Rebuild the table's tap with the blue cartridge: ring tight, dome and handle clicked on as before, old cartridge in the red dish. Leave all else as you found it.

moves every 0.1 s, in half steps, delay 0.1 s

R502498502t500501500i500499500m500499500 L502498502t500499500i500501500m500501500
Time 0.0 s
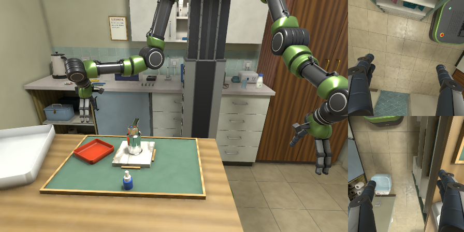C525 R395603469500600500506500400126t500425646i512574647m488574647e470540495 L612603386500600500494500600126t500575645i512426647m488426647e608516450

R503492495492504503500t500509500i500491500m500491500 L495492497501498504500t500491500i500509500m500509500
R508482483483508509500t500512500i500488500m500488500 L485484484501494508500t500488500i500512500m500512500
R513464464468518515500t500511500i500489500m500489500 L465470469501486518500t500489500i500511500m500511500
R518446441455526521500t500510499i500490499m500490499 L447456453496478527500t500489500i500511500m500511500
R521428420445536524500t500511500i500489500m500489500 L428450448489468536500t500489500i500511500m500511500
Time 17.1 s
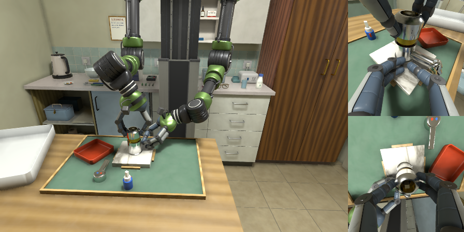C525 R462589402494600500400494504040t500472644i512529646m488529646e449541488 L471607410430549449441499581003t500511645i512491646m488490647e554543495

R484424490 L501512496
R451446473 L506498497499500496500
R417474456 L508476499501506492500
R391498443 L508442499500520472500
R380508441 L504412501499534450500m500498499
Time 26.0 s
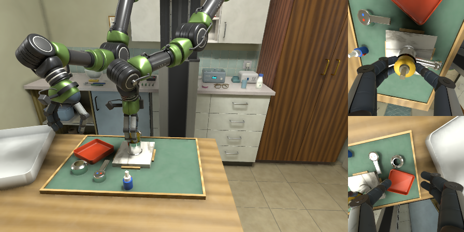C525 R413579388493600496401494514062t500460645i512539646m488539646e433534473 L461595402502599489491511599034t500525644i512475646m488474646e515514455

L502498498500364502500
L504498497500364502500
L504498497498364502500
L504498499498364502500
L506498499498366502500
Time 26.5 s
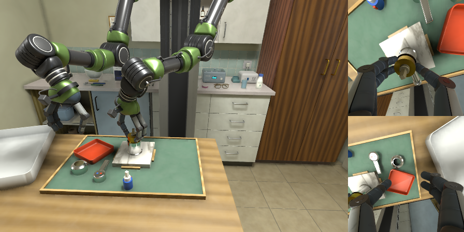C525 R413579388493600496401494514062t500460645i512539646m488539646e433534473 L461595402511599496412511546034t500525644i512475646m488474646e524524463

L506498499498366502500
L506498499498368502500
L504498501496382503500
L504498501496402503500
L502498502498438500500
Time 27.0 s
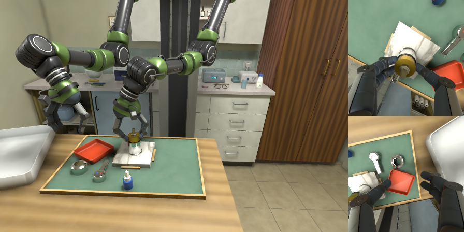C525 R413579388493600496401494514062t500460645i512539646m488539646e433534473 L461595401509599505411511455033t500525644i512475646m488474646e528531471

L502498502498470500500
hold
hold
hold
hold
L503498504
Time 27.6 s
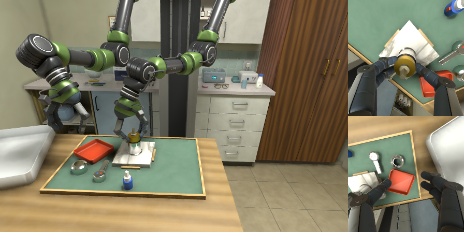C525 R413579388493600496401494514062t500460645i512539646m488539646e433534473 L461595401508599506422510439033t500525644i512475646m488474646e528532473

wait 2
L501498506t500476491i500519494m500521494
Lt500492498i500507499m500507499
Lt500501500i500499500m500499500
L501498504500504500500t500502500i500498500m500498500
L501498504500526500500t500502500i500497500m500497500
L501498506500554500500t500503500i500496500m500496500
L503498506500588500500t500505500i500494500m500495500
L503498506500612500500t500506500m500497500
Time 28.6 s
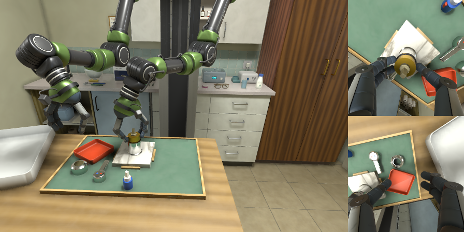C525 R413579389493600496401494514062t500460645i512539646m488539646e433534473 L461594402509599505414511449041t500529645i512471647m488470647e528532473

L503496504500626502500t500504501i500497500
L503496504500632502500
L503498504500632502500
L503498504500632500500
L505498503500632500500
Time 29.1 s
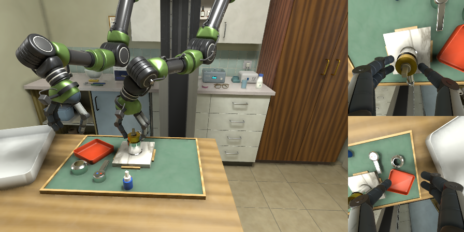C525 R413579388493600496401494514062t500460645i512539646m488539646e433534473 L462594402510599496407511535050t500535646i512467647m488467647e526527466

L505496503500632500500
L507496503502632500500
L507496503502632500500
L507496503502632500500
L505496503500632500500
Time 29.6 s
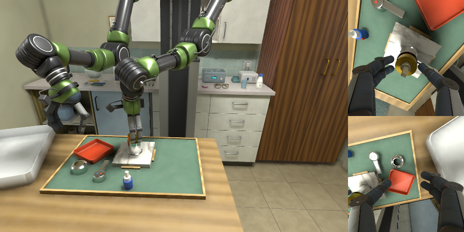C525 R413579388493600496401494514062t500460645i512539646m488539646e433534473 L462594402502599489477511597050t500535646i512467647m488467647e518518457

L505496503500632500500
L505496503500632498500
L506496501500632498500
L504496501500632498500
L504498499500632498500
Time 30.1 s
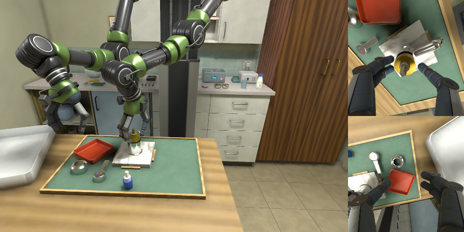C525 R413579388493600496401494514062t500460645i512539646m488539646e433534473 L463594402492599492568511573050t500535646i512467647m488467647e511511455

L504498501500632498500
L504496499500632500500
L502498502500632500500
L502498500500632498500
L502498500498632498500
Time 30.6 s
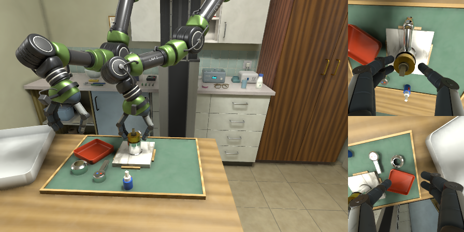C525 R413579388493600496401494514062t500460645i512539646m488539646e433534473 L463594401489599502598512484050t500535646i512467647m488467647e513518462

L500498500498632498500
L500498502498632500500
L500498502498632500500
L500498502498630500500
L500496502498630500500
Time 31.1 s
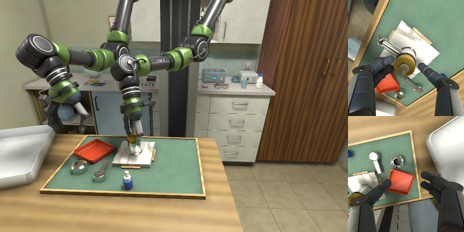C525 R413579388493600496401494514062t500460645i512539646m488539646e433534473 L462594401495599510541511410050t500535646i512467647m488467647e520527471

L498496502498628500500
L500498502498616500500
L500498502498596500500
L502498502498560500500
L502498502500530502500
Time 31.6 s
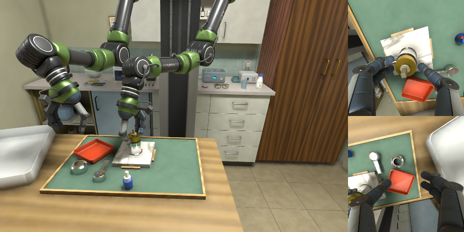C525 R413579388493600496401494514062t500460645i512539646m488539646e433534473 L462594401505599509456510411050t500535646i512467647m488467647e527532474

hold
hold
hold
Lt500495500i500504500m500504500
Li500505500m500505500
Lt500495500i500505500m500505500
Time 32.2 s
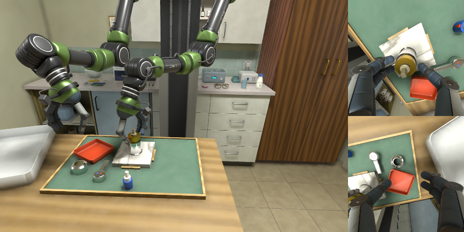C525 R413579388493600496401494514062t500460645i512539646m488539646e433534473 L462594401505599509444510418049t500534646i512468647m488468647e528532474

Lt500494500i500505500m500505500
Lt500494500i500505500m500505500
L502498502500494500500t500499500i500505500m500501500
L503498504500472500500t500498499i500501500
L505498503500444500500t500486495i500509497m500511497
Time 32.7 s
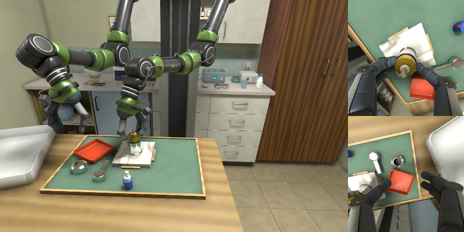C525 R413579388493600496401494514062t500460645i512539646m488539646e433534473 L462594401505599509445510417038t500528646i512474647m488472647e528532474

L505500503500412500500t500473489i500518494m500521493
L504498501500388500500t500468486i500523492m500525492
L505498503500374498500t500466484i500524491m500527490
L505496503500368498500t500467485
L505496503498366498500
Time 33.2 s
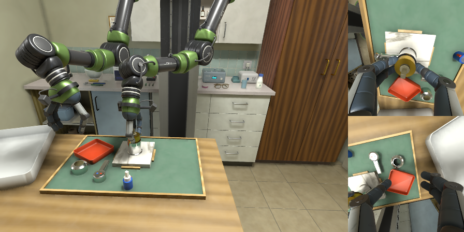C525 R413579388493600496401494514062t500460645i512539646m488539646e433534473 L462594401499599511504511401034t500525644i512476646m488474646e524530473

L503496504498366500500t500468486i500524491
L503496504500368500500
L502496502500368500500
L502496502502368500500
L502496502500366498500
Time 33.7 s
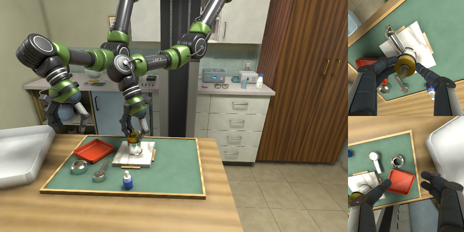C525 R413579389493600496401494514062t500460645i512539646m488539646e433534473 L462594402490599505584511448033t500525644i512476646m488474646e515522467

L502496502502366500500
L502496502502366500500
L502496500502368500500
L502496500500368500500
L504496499500366500500
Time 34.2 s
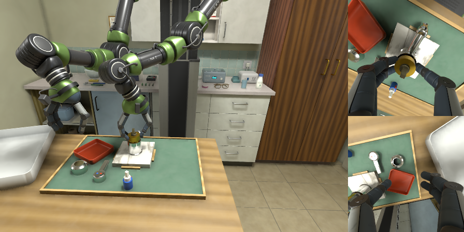C525 R413579389493600496401494514062t500460645i512539646m488539646e433534473 L462594402490599495591511541033t500525644i512476646m488474646e510512457

L504496499500366502500
L504498499500366502500
L504498499500366502500
L504498499500366502500
L506498499500366502500
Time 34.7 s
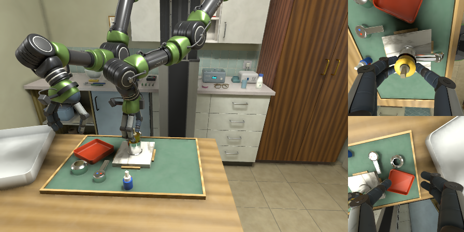C525 R413579389493600496401494514062t500460645i512539646m488539646e433534473 L461594402499599489517511598033t500525644i512476646m488474646e514513455

L506498499500366502500
L506498499500366502500
L506498499500366502500
L506498501498366502500
L508498501498366502500
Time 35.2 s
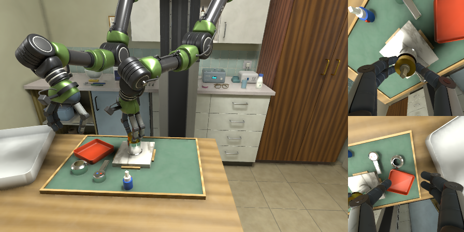C525 R413579388493600496401494514062t500460645i512539646m488539646e433534473 L461594402509599493428511569033t500525644i512476646m488474646e522523461

L508498501498366502500
L506498501498366502500
L506498501498370502500
L505498503498384500500
L505498503498404500500
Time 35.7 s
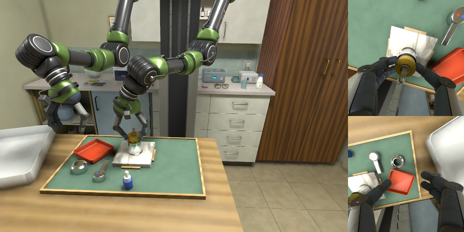C525 R413579388493600496401494514062t500460645i512539646m488539646e433534473 L461594401511599503403511478033t500526644i512476646m488474646e528530470

L505498503498438500500
hold
hold
hold
hold
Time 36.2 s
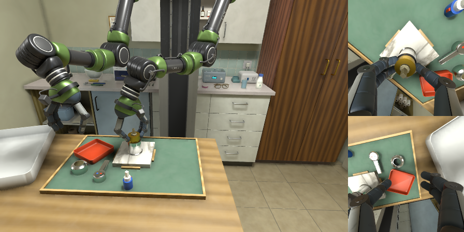C525 R413579388493600496401494514062t500460645i512539646m488539646e433534473 L462594401508599507422510438033t500526644i512476646m488474646e529532473

Lt500483495i500513496m500514496
Lt500501500i500501500m500501500
Lt500501500i500499500m500499500
L501500504500504500500t500502500i500497500m500497500
L501500504500528500500t500502500i500496500m500496500
L501500504500556500500t500504500i500493500m500495500
L503498504500588500500t500505500i500494500
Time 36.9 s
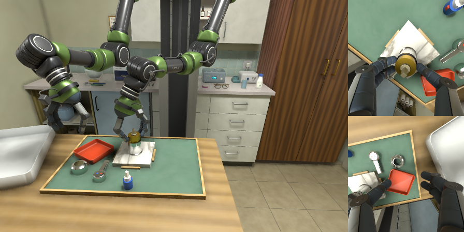C525 R413579388493600496401494514062t500460645i512539646m488539646e433534473 L462594402509599506417511445041t500530645i512472646m488470646e529532473

L503498504500612500500t500505500
L501496504500626502500t500502500
L501496504500632502500
L501498504500632502500
L503498504500632502500
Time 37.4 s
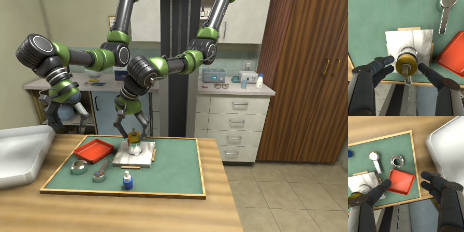C525 R413579388493600496401494514062t500460645i512539646m488539646e433534473 L462594402511599497404511526050t500534645i512467646m488467646e527529468

L503498504500632500500
L505496503500632500500
L505496503502632500500
L505496503502632500500
L505496503502632500500
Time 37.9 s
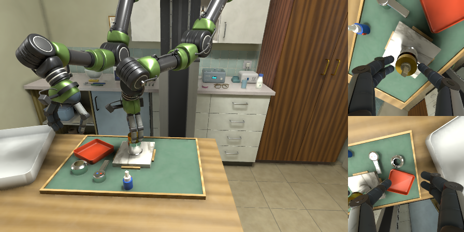C525 R413579388493600496401494514062t500460645i512539646m488539646e433534473 L462594402504599489468511594050t500534645i512467646m488467646e520520459

L505498503500632500500
L505496503500632500500
L505496503500632500500
L505496503502632498500
L505498503500632498500
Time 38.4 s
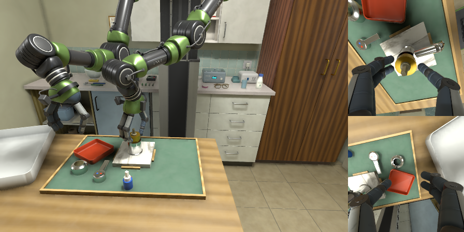C525 R413579388493600496401494514062t500460645i512539646m488539646e433534473 L462594402493599491560511579050t500534645i512467646m488467646e512512455

L504498501500632498500
L504498501500632500500
L502496500500632498500
L502498502500632498500
L502498502498632498500
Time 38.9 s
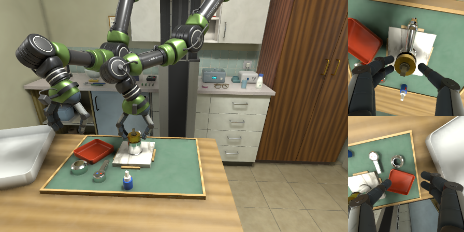C525 R413579388493600496401494514062t500460645i512539646m488539646e433534473 L462594401489599501599511494050t500534645i512467646m488467646e511515460

L502498502500630500500
L502498502500632500500
L502498500500632500500
L502498500498632500500
L502498500498632500500
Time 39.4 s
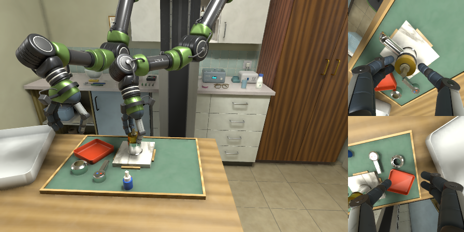C525 R413579388493600496401494514062t500460645i512539646m488539646e433534473 L462594401495599510550511414050t500534645i512467646m488467646e518525469

L500498502498632500500
L500498502498628500500
L500498502498614502500
L502498502498594502500
L500498502498560502500
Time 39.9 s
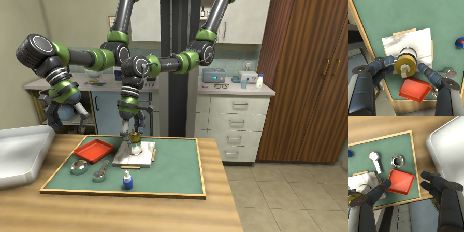C525 R413579388493600496401494514062t500460645i512539646m488539646e433534473 L462594402504599510462511408050t500534645i512467646m488467646e526531474

L502500502498530500500
hold
L502498502500502500500
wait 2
Lt500497500i500504500m500504500
Lt500496500m500505500
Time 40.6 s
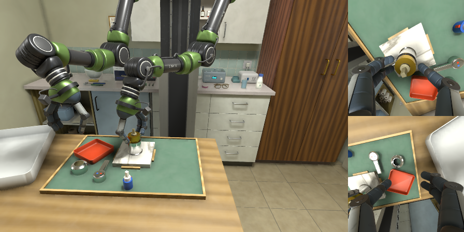C525 R413579388493600496401494514062t500460645i512539646m488539646e433534473 L462594401506599508445510417050t500534645i512467646m488467646e528532474

Li500504500
Lt500496500i500504500m500505500
Lt500496500i500504500m500505500
L503498504500494500500i500504500m500501500
L504498501500472500500t500501501i500504501m500499500
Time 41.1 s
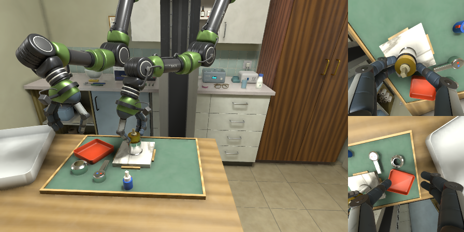C525 R413579388493600496401494514062t500460645i512539646m488539646e433534473 L462594401506599508445510417039t500529645i512473646m488473647e528532474

L504498501500444500500t500500501i500500501m500501499
L504500501500412500500t500487497i500508498m500512497
L502500502500388500500t500476491i500516494m500519494
L502498502500374500500t500476491i500517494m500520495
L502498502500370500500t500476491i500517494m500520494
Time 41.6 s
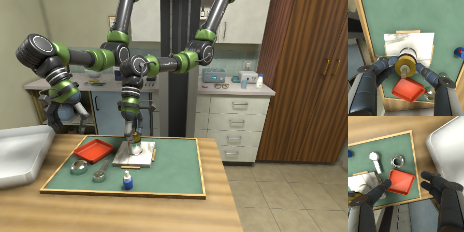C525 R413579388493600496401494514062t500460645i512539646m488539646e433534473 L462594401501599511495511401034t500526645i512476646m488474646e525531474

L503496504498368500500t500474490i500520493m500523493
L503496504498368498500t500472488i500523492m500526491
L502496502500366498500t500470487i500524491m500527490
L502496502500368500500
L502496502500368500500t500471487
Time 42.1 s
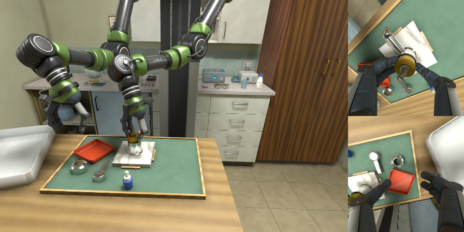C525 R413579389493600496401494514062t500460645i512539646m488539646e433534473 L462594402492599506579510440034t500526644i512476646m488474646e517524468

L502496502500368500500
L502496500502366500500
L502496500502366500500
L502496500502366500500
L502496500500366500500
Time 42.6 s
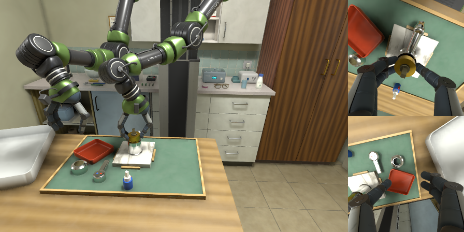C525 R413579389493600496401494514062t500460645i512539646m488539646e433534473 L462594402490599496594510532033t500525644i512476646m488474646e510513459

L504496499500366502500
L504496499500368502500
L504496499500368502500
L504496499500366502500
L504496499500366502500
